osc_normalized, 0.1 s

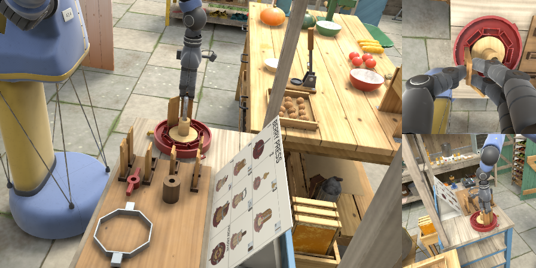R 676 -342 1028, 1 -5 -100, -4 -100 5, 3, tips 0 -14 176, 15 12 178, -15 12 178. Base. Camera 729 -1518 1689, 1 82 -58, 99 6 10

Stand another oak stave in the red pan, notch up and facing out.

[-0.001, 0.000, -0.030, 0.000, 0.000, 0.000, 1.00, 0.000, 0.000, 0.000, 0.000, 0.000, 0.000, 0.000, 0.000, 0.000, 0.000, 0.000, 0.000]
